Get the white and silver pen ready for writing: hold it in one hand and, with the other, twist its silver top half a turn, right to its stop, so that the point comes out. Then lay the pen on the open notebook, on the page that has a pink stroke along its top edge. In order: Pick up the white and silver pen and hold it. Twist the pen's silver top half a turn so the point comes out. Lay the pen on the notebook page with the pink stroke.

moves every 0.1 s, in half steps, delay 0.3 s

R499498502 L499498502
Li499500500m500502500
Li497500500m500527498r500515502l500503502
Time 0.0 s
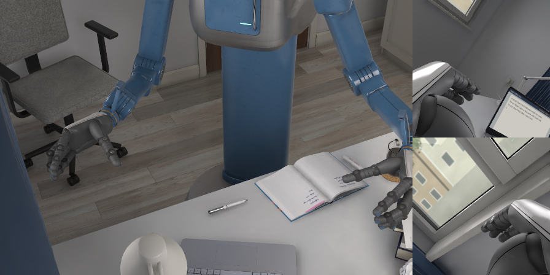C537 R414742546522519404404489475136t521485675i530648677m506649678r482650673l460647646e439770716 L598756525409528469472513595136t521515675i530352677m506351678r482350673l460353646e630762680

Li494500500m501563479r501559491l502531509
R499498504 Li493500499m502576446r502583458l509576494
Lm503554440r503569425l510585454
Lm502522458r502531436l506553436
Lm501505484r501506467l501513452
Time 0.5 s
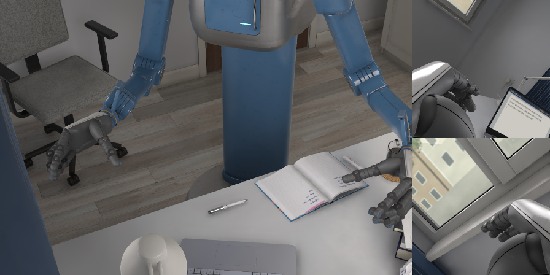C537 R414742545522519404404489475136t521485675i530648677m506649678r482650673l460647646e439770716 L598756525409528469472513595118t521516675i525352677m506401665r483394670l462375654e630762680

Lm500501491r501500492l500499479
Li500499500m500500493r501500497l501499493
R500498503499498504500 L492498507503502500500t500497501i500502500m500500495l501500496
R502498501498496509500 L480498513508506496500t500493501i500506500
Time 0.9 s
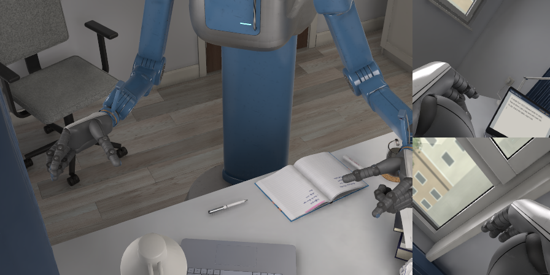C537 R414742546522519404404489475136t521485675i530648677m506649678r482650673l460647646e439770716 L598756525409528469472513595097t521516675i522357678m509438612r485444596l469445591e630762680

R502496501498492516500 L463500522513510492500t500490501i500509500
R503496502498488526500 L450500530520514490500t500490501i500509500
R505496504497486530500 L438502536524518488500t499490500i499509500
R505496504498484533500 L433504540526520485500t500490500i500510500
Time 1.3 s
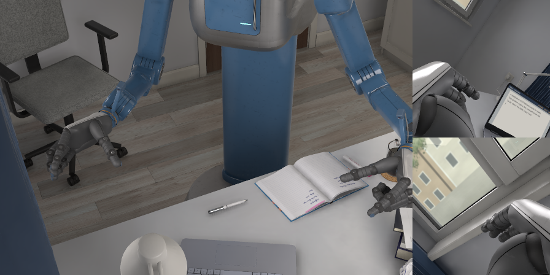C537 R415742546523519405405485473136t521485675i530648677m506649678r482650673l460647646e438769717 L595756527409530473474509596089t522510677i522362678m509438605r486443594l470445585e632761681

R505494504496482532500 L429508542525520484500t500489500i500510500
R503494502496482532500 L426510542523520482500t500490500i500511500
R503494502496482532500 L422512544524522481500t500489500i500511500e535486456
R506492502493482532500 L418514546522522477500t500490500i500511494
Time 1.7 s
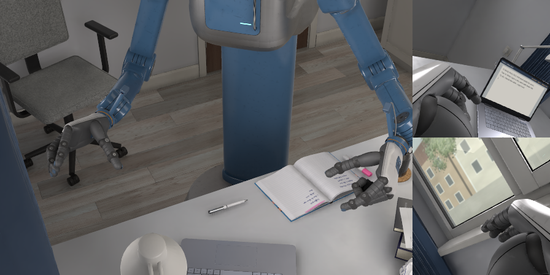C537 R416741546529523407414463464136t521484675i530648677m506649678r482650673l460647646e430767719 L582759535409541490486494599069t521497677i522375678m509438605r486443594l470445585e642756680

R506494502493480532500 L414518548519520474500t500491499i500510487
R506496502494480531500 L412522551515516474500t500491494i501509482
R505494504493480530500 L410524553510512473500t500490487i502508485
R505494504493480530500 L410526553506508469500t501491483i502509491e475520464
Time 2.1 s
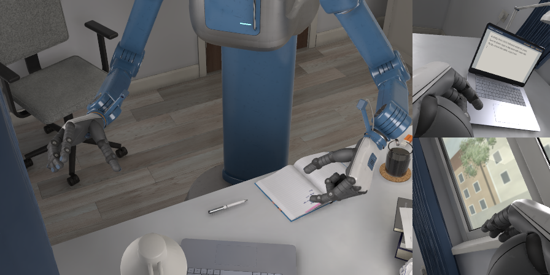C537 R418741546534527410430443456136t521484675i530648677m506649678r482650673l460647646e419762721 L566763545416554510498478598048t521484677i522390674m509438605r486443594l470445585e649753672

R506492502492480531500 L412530554500502467500t500497491i501509497
R506492502492480531500 L414532555495498466500t501497491i500503499
R509494502491480528500 L419532552492492467500t501495494i500504500
R507494500491478528500e473486480 L427532548490488467500t502491495
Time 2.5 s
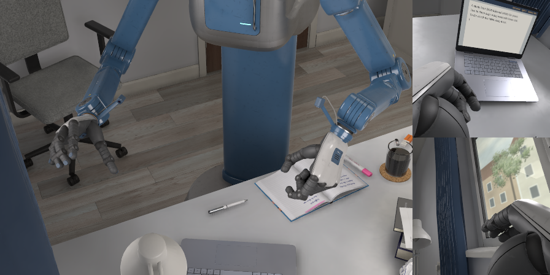C537 R420740546540531414452427451136t521484675i530648677m506649678r482650673l460647646e411758721 L548770555430568520499472596029t522471662i524402656m509438605r486443594l470445585e648754665

R507494500490478530500 L435530544486484469500t500499501i500500501
R507494500490478530500 L442532541484482471500t500493498i501508497m500500498r500499498l500499498
R509492502490478527500 L447532538486482472500t500498499i500501500m500500501r500499500l500500499
R507492500490476527500 L449532534488480473500t501495499m500500501
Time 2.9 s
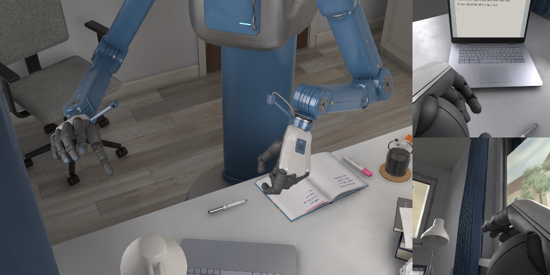C537 R422740546545535418477416451136t521484675i530648677m506649678r482650673l460647646e404755718 L533778565446584511486479597020t524464655i524406656m509439605r486443594l470445585e635762665

R508494499490476527500 L452534531488480473500t501491498i501507498m500499499r500500499l501500499e428520513
R508494499490476527500 L451540528488478473500t502483494i503517493m500500495r500500496l501499496e451516478
R510494500488478526500 L455546516493482472500t500501500i499498500m500500501r499500500l501500501e462516441
R510490500489478524500 L459552504500488473500m500500503l500500502e444518438
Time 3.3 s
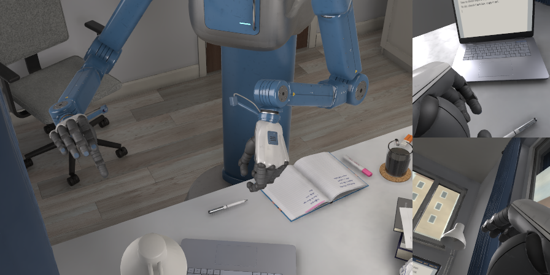C537 R423739546551539423502410456136t521484675i530648677m506649678r482650673l460647646e399752713 L523785571463593496469492595016t524460655i524408656m509439605r486443594l469445584e616768673

R510492500490480520500 L471548496506494475500i498489504e439516452
R506494499494486515500 L482536494510498480500r500500501
R506496502496490509500 L494520495508500489500
hold
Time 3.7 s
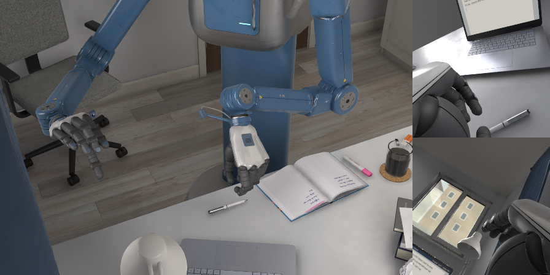C537 R425739546555542428525409466136t521484675i530648677m506649678r482650673l460647646e394749706 L514795573483598488458503591013t524458654i525409656m509439605r486443593l470445584e606771666

R504494501
hold
hold
hold
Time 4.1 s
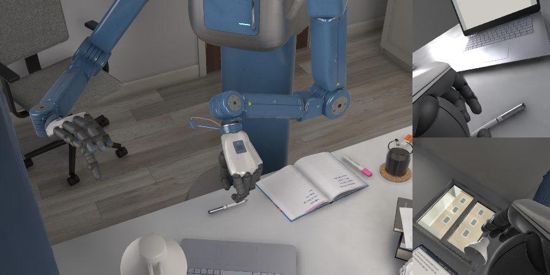C537 R426739547557543430532410471136t521484675i530648677m506649678r482650673l460647646e391747702 L513799573490599493457502590015t524460654i524408656m509438605r486443594l470444584e599772662

hold
R504496501 L503498502
R506496502
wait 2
L503498500
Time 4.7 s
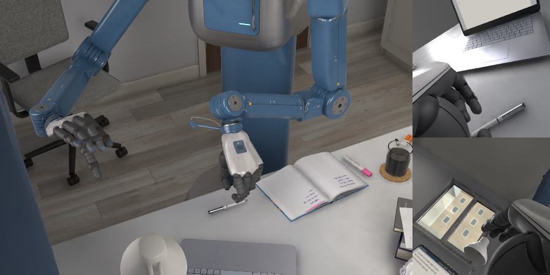C537 R426738546557543430532410471136t521484675i530648677m506649678r482650673l460647646e391747702 L513799573490599493458502591015t524460654i524408656m509438605r486443594l470444584e599772662

hold
Ri498500500m500488500r500497501
Ri496500500m500457491r500465500l501486506
Ri493500499m501426462r501423476l505444506
Ri494500499m503432441r503419439l510414476
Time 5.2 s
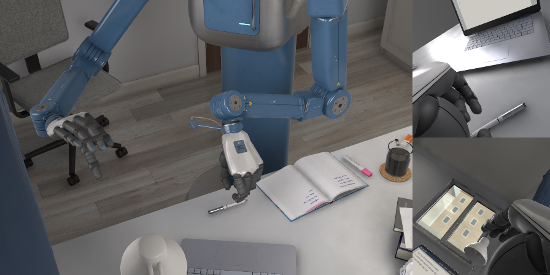C537 R426738546557543430532410471136t521484675i530648677m506649678r482650673l460647646e391747702 L513799573490599493458502591015t524460654i524408656m509438605r486443594l470444584e599772662

Rm505462442r503448430l508430440
Rm503488467r502485453l504468439
Rm500497487r501498483l501497464
Rm500500496r501500496l501500492
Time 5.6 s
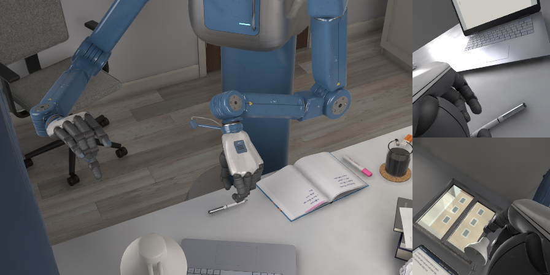C537 R426738546557543430532410471105t521484675i523648676m507573640r483571645l465586649e391747702 L513799573490599493458502591015t524460654i524408656m509438605r486443594l470444584e599772662

Rr500500497l501500497
Rm500500499r500500497l500500498
Rr500500497l500501496
Rr500500498l500501498
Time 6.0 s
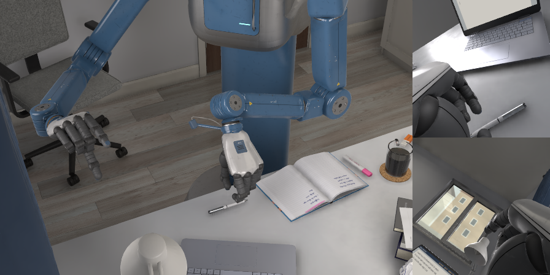C537 R426738546557543430532410471099t521484675i522648676m509562606r486556599l470555588e391747702 L513799573490599493458502591015t524460654i524408656m509438605r486443594l470444584e599772662

Rr500501498
hold
hold
hold
hold
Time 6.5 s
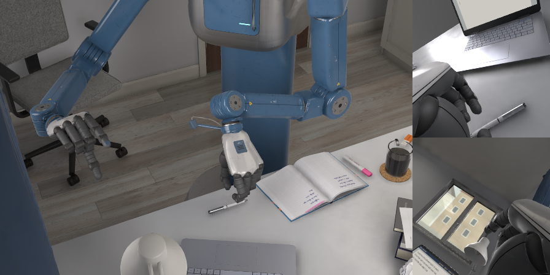C537 R426738546557543430532410471099t521484675i522648676m509562605r486557594l470555585e391747702 L513799573490599493458502591015t524460654i524408656m509438605r486443594l470444584e599772662

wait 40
Rt500501500i499495502 L502506494504500495500
Rt500504501i499489502 L502514487507500490500
Rt500507502i500486502 L500524483510500487500
Rt500509501i500487500 L500532487510500487500
Rt500510501i500490500 L500534493506500492500
Rt500510500i500490500 L500530500504500495500
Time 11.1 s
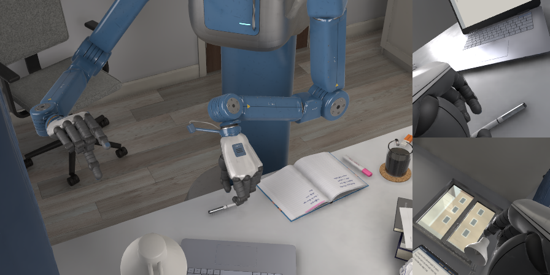C537 R426738546557543430532410471092t522487676i521639678m509562605r486557594l470555585e391747702 L514801571494600496458501591015t524460654i524408656m509438605r486443594l470444584e597773660

R503496502t500510500i500490500 L502524501
Rt500509500i500490500 L502516501e506498495
Rt500509499i500490499 L502510501e506498495
Rt500509500i500489493
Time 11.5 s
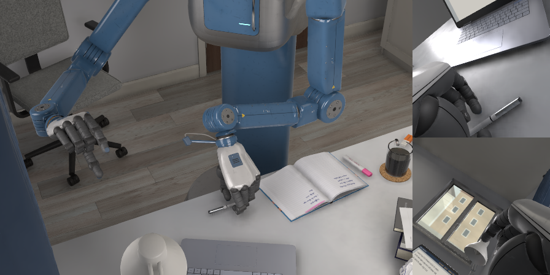C537 R426738546557543430532410471072t522500677i521625678m509562605r486557594l470555585e391747702 L514808570500600501457499590015t524460654i524408656m509438605r486443594l470444584e594773657

Rt499509500i500489487
Rt500510500i502491483
Rt500510496i502492486 Li499499502
Rt500509489i502491492 Li499498502
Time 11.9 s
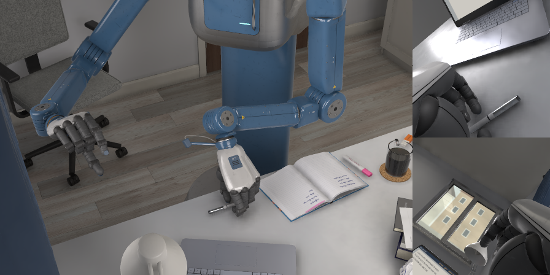C537 R426738546557543430532410471052t522512677i521609674m509562605r486557594l470555585e392747702 L514809570500600500457500590015t524460654i525408655m509438605r486443594l470444584e594773657

Rt501510482i501490497 L503502502500502500500
Rt501508482i501494499 Li499498502
Rt501509489i500496500 Li499498503
Rt501509495
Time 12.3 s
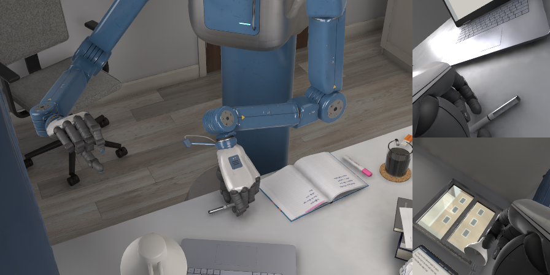C537 R426738546557543430532410471033t522525670i524597657m509562605r486557594l470555585e392747702 L514809570500600500457500590015t524460654i525408655m509438605r486443594l470444584e594773657

Rt500502502i500499500
Rt500505500i501491496m500500498r500501498l501500498 Li499497502
Rt501502499i500500499m500501500r500500499l501500500 Lt501498500i500501501
Rt501503498i500501500m500500501 Lt500495500i500505500
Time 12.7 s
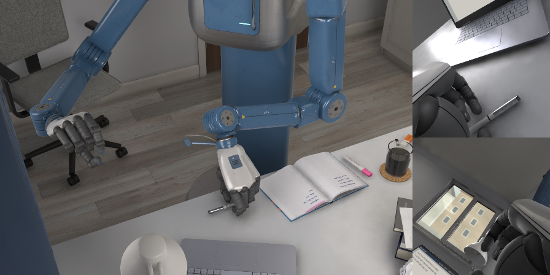C537 R426738546557543430532410471019t523537655i524592657m509562605r486557594l470555585e391747702 L514809570500600499458501591015t524460654i524408656m509438605r486443594l470444584e595773657

Rt501503499i499504502r500500501l500500501
Lt500496500i501505500
Li500504501
Lt500498500i500504501
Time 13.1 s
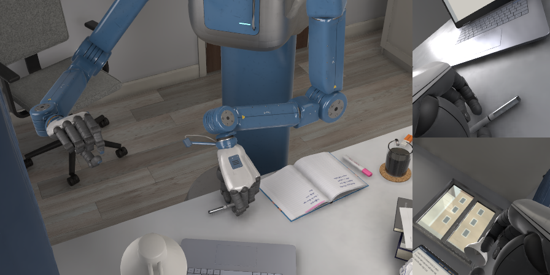C537 R426738546557543430532410471016t524539655i525591656m509562605r486557593l470555584e391747702 L514809569500600499458501591010t524457654i525411656m509438605r486443594l470444584e595773657

Lt500498500i500504501
Lt500497500i500504501
L500504503t500496500i500504501
Lt500496500i500504501
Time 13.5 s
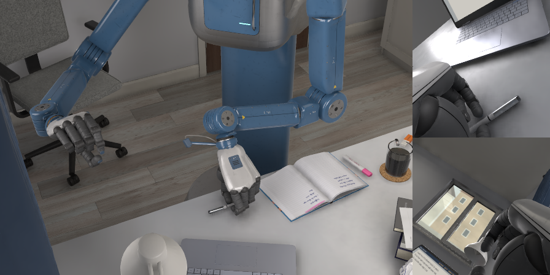C537 R426738546557543430532410471014t524541655i524592656m509562606r486557594l470555585e391747702 L514809569500600499458500591005t524453654i525416656m509438605r486443594l470444584e595773657

Lt500496500i500504501
Lt500496500i500504501
Lt500501500i500499501
L502504504t500499499i500501500m500500499r500500499l501500499
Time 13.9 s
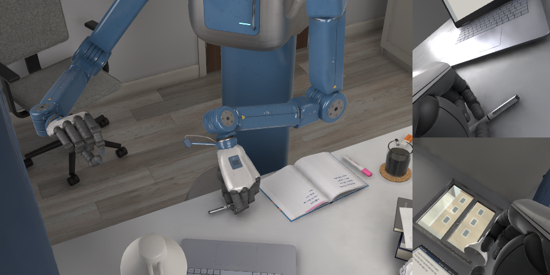C537 R426738546557543430532410471014t524541655i524592657m509562606r486557594l470555585e391747702 L514809569500600499458500591000t524449654i526421656m509439605r486443594l470444584e595773657

Lt501497498i501503499m500500496r500500496l501500496
Lt501495497i501504498m500500495
Lt501495498m500500495r500500496l501499496
Lt500495498i500504499m500500495r500500496l501499496
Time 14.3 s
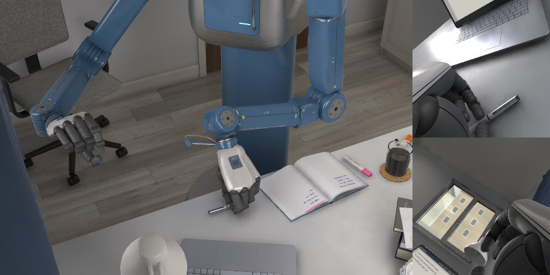C537 R426738546557543430532410471014t524541655i524592657m509562606r486557594l470555585e391747702 L514809569500600500458500591000t524448654i526422656m509438605r486443593l470444584e595773657

Lm500500496r500500496
Lm500500496r500499496l500499497
Lm500500496r500499496l500499497
R506496502 Lt501492497i501506497m500500496r500499496l500499497
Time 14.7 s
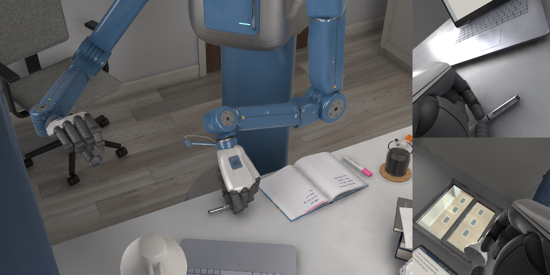C537 R426738546557543430532410471014t524541655i524592657m509562606r486557594l470555585e391747702 L514810570500600500458500591000t524447654i527423655m509438598r486443588l470443578e595773657

R522494501499498504500 L503496502t503484493i503514493m500499497r500498498
R543488502497494508500 L503488502t504475486i505522486r499498498l500499499
R570482503494490511500 L502482501t504474486i504524484m500499498r499498498l500499499
R592478504492488514500e503504480 L502478501t504474485i503526482m500499498
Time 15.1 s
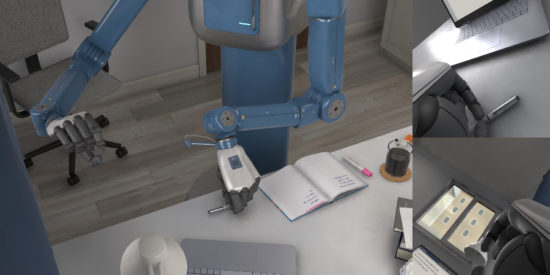C537 R426738546557543430532410471014t524541655i524592657m509562606r486557594l470555585e391747702 L514810570500600500458500591000t524447653i527423655m509438593r486442583l470442575e595773657

R604474505491484516500e504504471 L503470502500502503500i505526482r500499498l500499499
R609474504491482516500 L504462501501504506500m500499499r500499498
R611474505490482517500 L510450497500510513500
R612476504488482516500 L515442494501516518500
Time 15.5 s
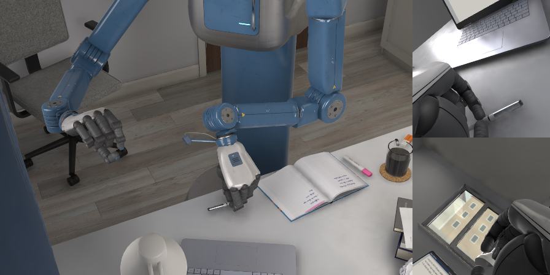C537 R441735547558545432542412477014t524541655i524592657m509562606r486557594l470555585e391747700 L514806570500600500458500591000t523445653i527423656m509437590r485440581l469441573e594773657

R612476504488480516500 L524436491502520524500e562492491
R612476504487478518500 L530434490500522527500
R613476502487478518500e510498433 L539434484498522529500
R613478502487478518500e516498429 L544436481497522528500
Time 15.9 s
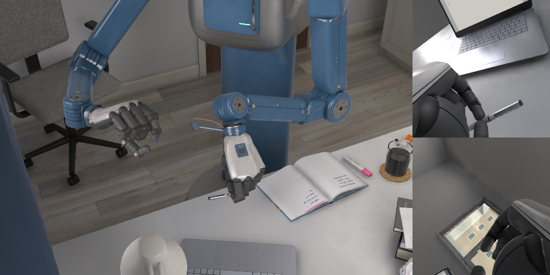C537 R464730548561547436554416490014t524542654i524592657m509562606r486557594l470555585e391746693 L515796569490600501466496594000t523445653i527423656m509436590r486439580l469440573e599772656

R613480502487476518500e519496422 L551438476497522528500
R612480501486476519500e522492417 L559440472497522528500
R613484499484474518500e527492410 L566442469494522528500
R613486499483474520500e532488407 L571442466493520530500
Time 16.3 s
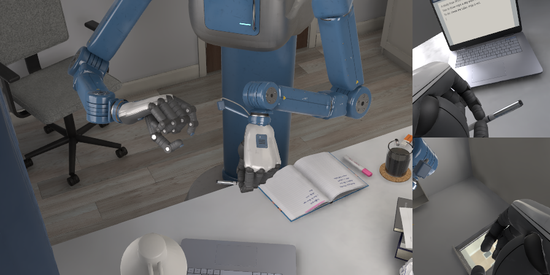C537 R487727549564549441564424507014t524542654i524592657m509562606r486557594l470555585e393746681 L521782566472596502483493598000t523445653i527423656m509436590r486439580l469440573e615769655

R611488498483472520500 L578446463493518530500
R607488497481470518500 L583448459492518527500
R600492497481470518500 L584452458491516526500t506475486m500500499l501500499
R594496495481470518500 L584454458491514526500
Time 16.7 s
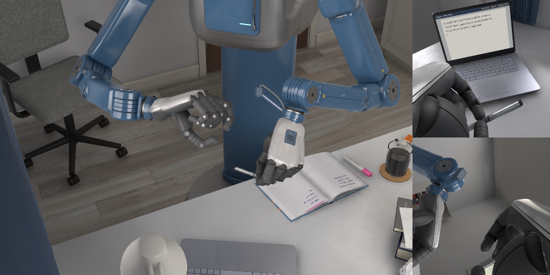C537 R510724549567551447571435527014t524542654i524592657m509562606r486557594l470555585e398744663 L533770560455589505500495600000t523445653i527423656m509436590r486439580l469440573e637761654

R586498495481472518500 L584458458491512526500
R582500494481472516500 L585462456490512523500
R575504494481472516500 L588464456492512521500e570426507
R569506492481470516500 L588466456492510521500e556434505
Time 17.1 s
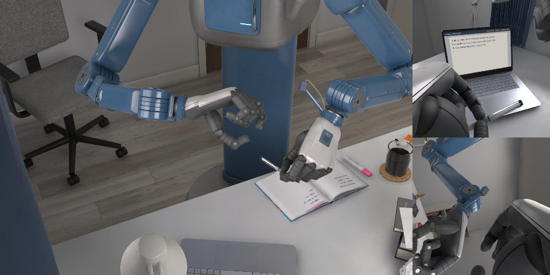C537 R531724549571553454570450550014t524542654i524592657m509562606r486557594l470555585e407739644 L549760551441580507513502599000t523445653i527424656m509436589r486439579l469440572e661745656

R563510490479470514500 L581470458490508520500
R557512490479470514500 L573474462491506518500
R550514490480472513500 L558478469493506512500
R542514491480474513500 L543484480496504509500
